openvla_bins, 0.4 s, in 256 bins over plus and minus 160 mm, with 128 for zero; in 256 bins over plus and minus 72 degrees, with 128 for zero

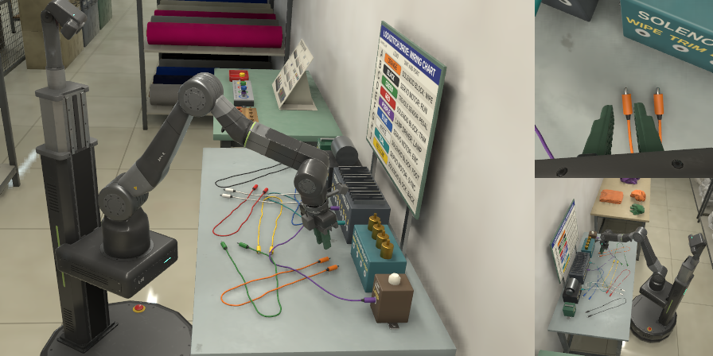R 159 180 1615, 21 80 56, 52 39 -76, 21. Base. Camera 921, 5 -90 -43

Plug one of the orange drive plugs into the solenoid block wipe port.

127 130 126 128 128 128 49 128 128 128
